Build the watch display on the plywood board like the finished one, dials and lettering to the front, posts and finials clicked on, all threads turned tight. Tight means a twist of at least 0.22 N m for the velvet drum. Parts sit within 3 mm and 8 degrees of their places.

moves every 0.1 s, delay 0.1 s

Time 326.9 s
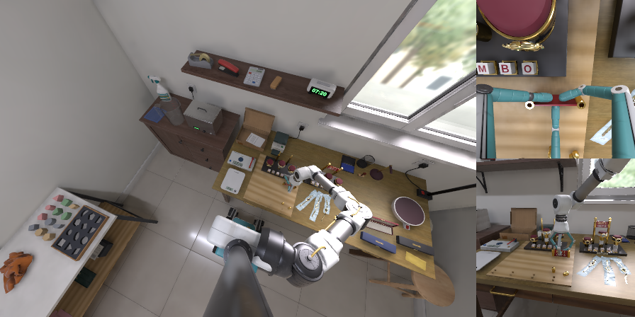C564 R597809337500600500561500421012t500488667i511506667m490506668e625685270

Rt500505500i496497500m505497500
Rt500502500i496497500m501500500
Rt500499500i496498500
Ri495498500
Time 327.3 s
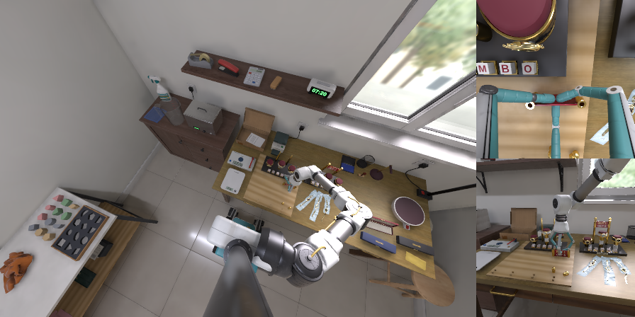C564 R597809338500600500561500421004t500492668i508504668m493505669e625685270

Rt500502499i499500499m503498498
Rt500505498i496499497m506496497
Rt500507496i494497495m509495495
Rt500507496i493497495m509495494
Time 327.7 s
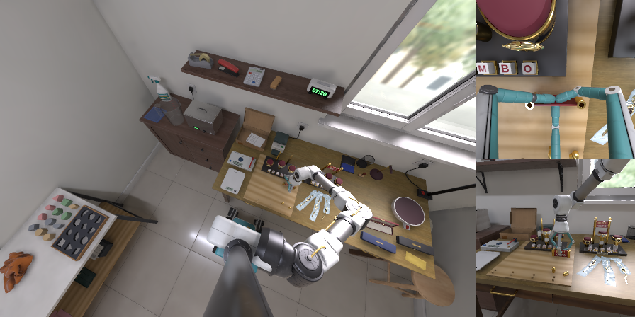C564 R597809337500600500561500421002t500493667i506503667m492504668e625685270

Ri492497496
Ri493497496
hold
Rt500505498
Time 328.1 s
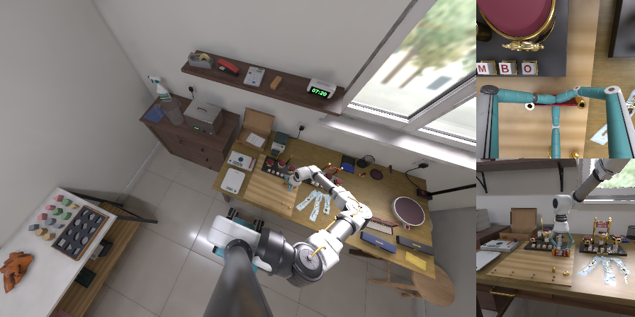C564 R597809337500600500561500421001t500494666i506502667m493505668e625685270

hold
hold
R499493500
R498485502
R497473508
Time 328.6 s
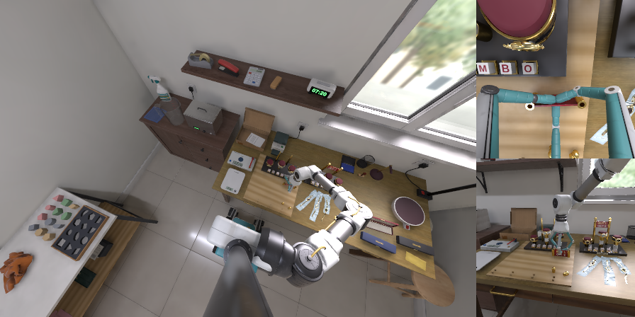C564 R597808337500600500561500421001t500494667i506502667m493505668e625685270

R495464516
R493453524
R491446530499500499500
R491442534
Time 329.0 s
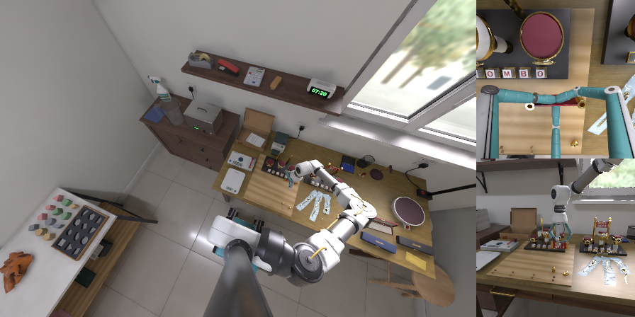C564 R595796343500600500561501421001t500494667i506502667m493505668e626680271

R490442537
R489446541
R488451546
R487457551500500499500
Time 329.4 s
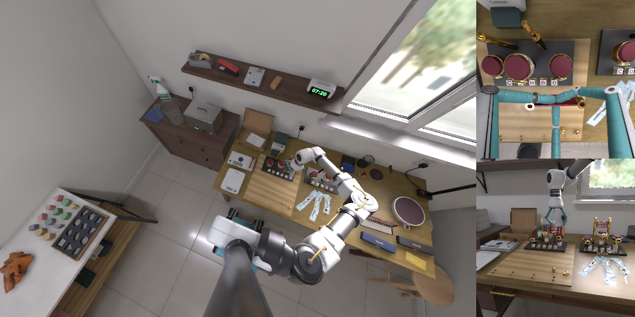C564 R593779355501600500561500420001t500494667i506502667m493505668e625673279

R486461555
R486464557500500498500
R485467555
R487473547
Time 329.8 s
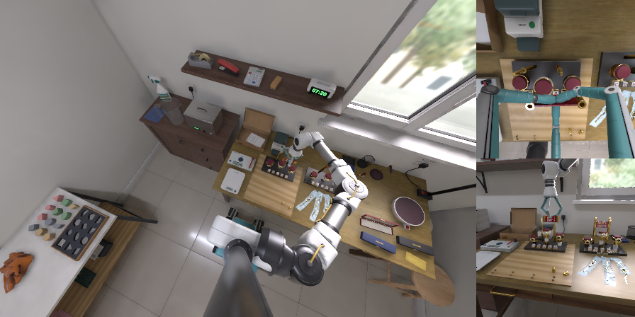C564 R589765375501600499561498421001t500494667i506502667m493505668e616668292

R490482536500500499500
R494491520
R497495509
hold
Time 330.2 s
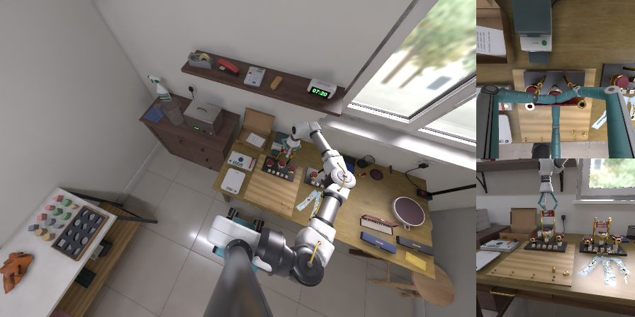C564 R586759386502600499561497421001t500494667i506502667m493505668e606666302

hold
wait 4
R499499499
hold
hold
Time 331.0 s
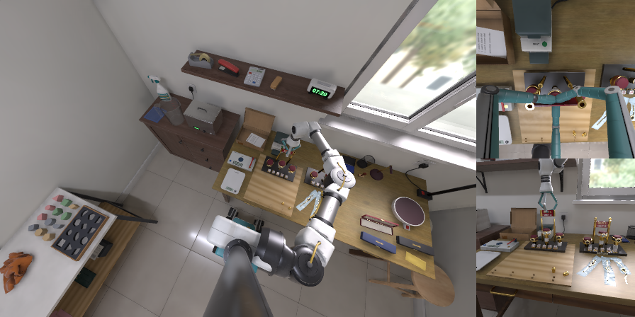C564 R587759387502600499561498421001t500494667i506502667m493505668e605666302

R498501499
R499503499500501499500
R499505499
R499505499
R499504499500501500500
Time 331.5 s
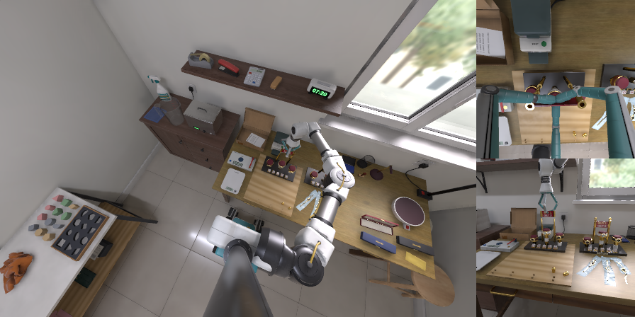C564 R587760387503600499560497420001t500494667i506502667m493505668e605667303

R499504499
R498504499
R498505499
R498505499
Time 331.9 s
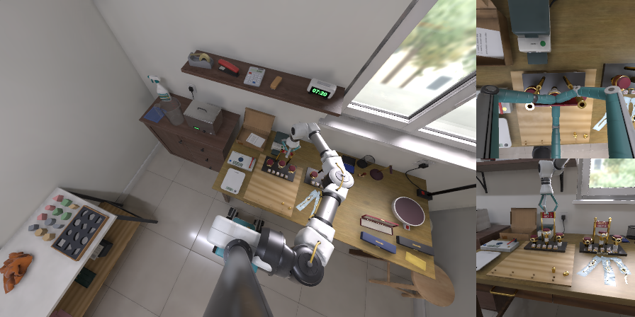C564 R587762387503600499559497420001t500494667i506502667m493505668e604668303

R499505499
R499505499
R499504499
hold
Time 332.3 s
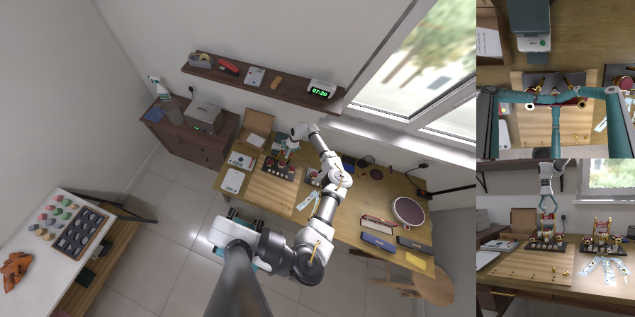C564 R587764387503600499559497420001t500494667i506502667m493505668e604669303

hold
hold
R498505500
R498513500
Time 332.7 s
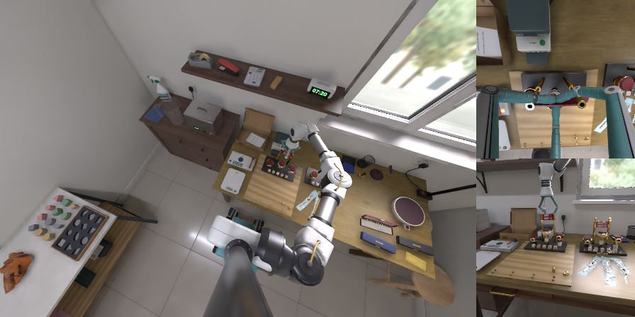C564 R587765387503600499559497420001t500494667i506502667m493505668e604669303

R498519500
R499520499
R499517499
R499512499
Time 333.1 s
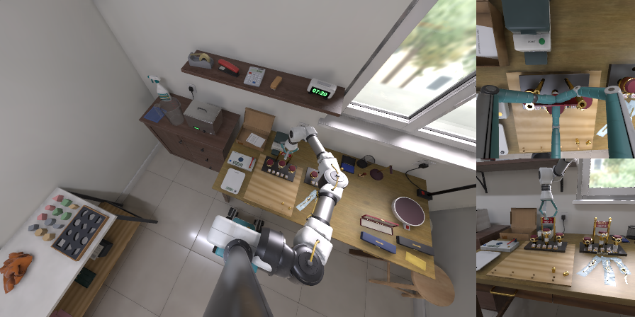C564 R587772387503600499559497420001t500494667i506502667m493505668e602672303

R499508500
R499506499
hold
hold
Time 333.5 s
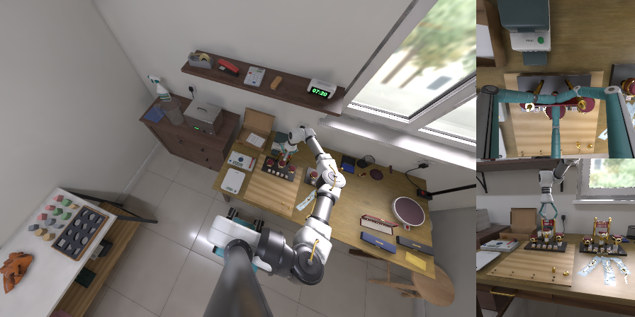C564 R587775387503600499559497420000t500494667i506501667m493505667e601674304

Rt500503498i495498497m507496496
R499500499t500501499i498499499m502499499
Rt500499500i501500500m500500501
Rt500499500i501501500m499501500
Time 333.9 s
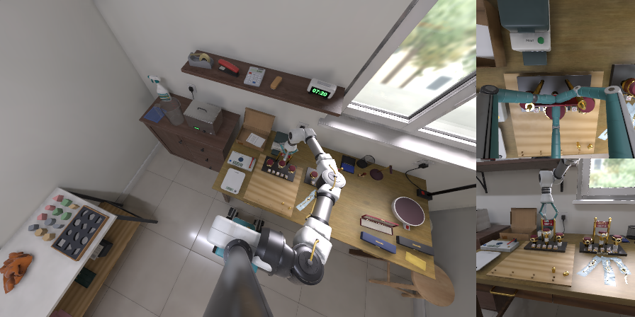C564 R587775387503600499559497420001t500494666i506502666m493505667e601675304

Rt500498500i502501500m498501500
Rt500497500i502501500m498501500
R498499499t500494500i505503500m495503500
R498498499t500489501i509506501m492504500
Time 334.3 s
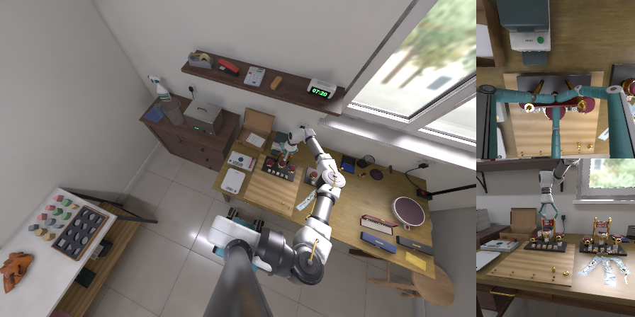C564 R587775387503600499559497420007t500491667i508503667m490506668e600675304

Ri508506501m494503500
hold
Rm499500500
R499497499t500498500i502502500m498501500
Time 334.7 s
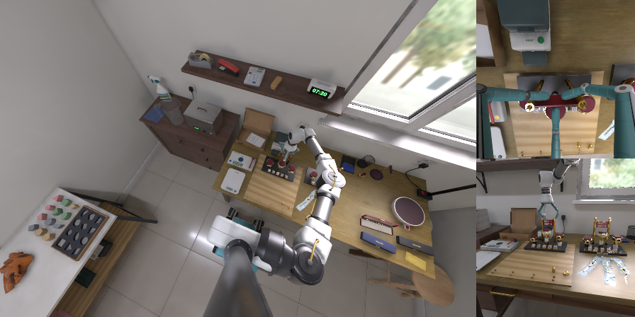C564 R587775387503600499559497420025t500481668i517509668m484510668e600675304

R499487499
R498476497m498501500
R497469485
R497471470e532480479
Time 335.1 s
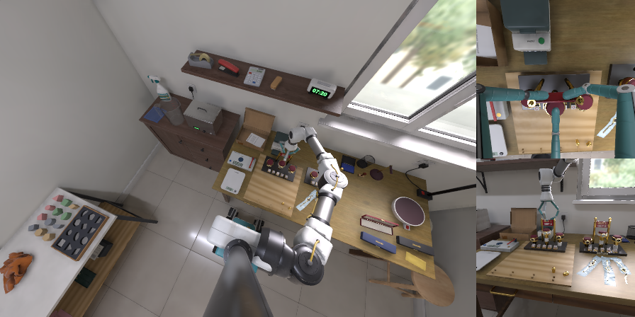C564 R587771386503600499560497420030t500479668i518511668m482511668e602673303

R496480452500500501500
R495490439
R494498430
R494504429500500501500
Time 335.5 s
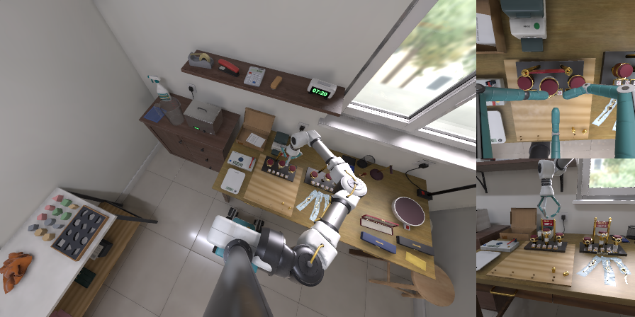C564 R586765371503600500559498420030t500479668i518511668m481511668e615667293

R493513430
R493523433
R493532437499500501500
R493538440
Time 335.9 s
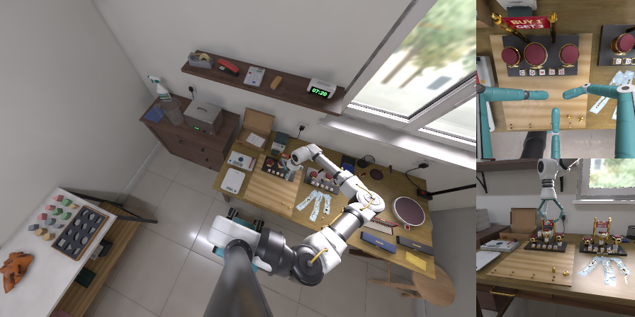C564 R584770348502600501560499420030t500479668i518511668m481511668e626667278

R494541442499500501500
R494542443e511514469
R494542443e509515470
R494542443500500501500e508514470
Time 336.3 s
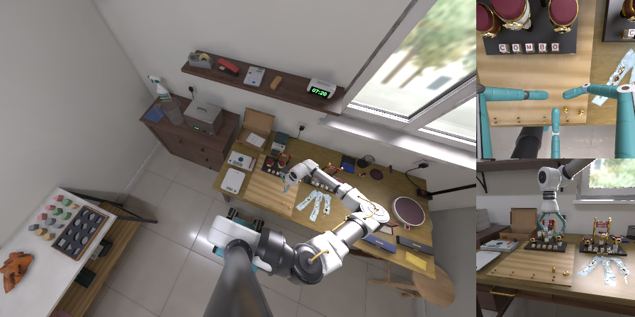C564 R582784328501600500559499420030t500479668i518511668m481511668e631672267

R494543442e507515470
R495542444
R496539454
R497533468
